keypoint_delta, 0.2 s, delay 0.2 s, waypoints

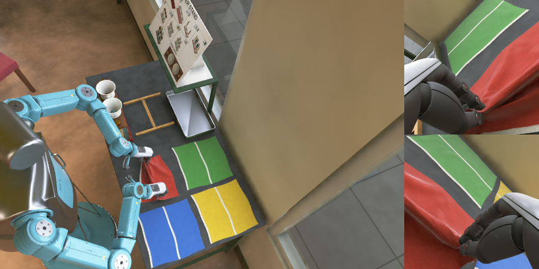R -57 1451 501, 2 100 1, 92 -2 39, 0, tips 13 42 124, 21 51 125, 4 54 124. L -129 1452 671, 1 100 1, -92 1 -39, 0, tips 12 -38 123, 22 -47 125, 4 -53 123. Base. Camera 1500, 9 86 50, 99 -10 0

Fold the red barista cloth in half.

R503473501496499497496500497t506531484i498479490m501493496 L502473502497499499497500499t506477490i497517492m501503498 B500500500
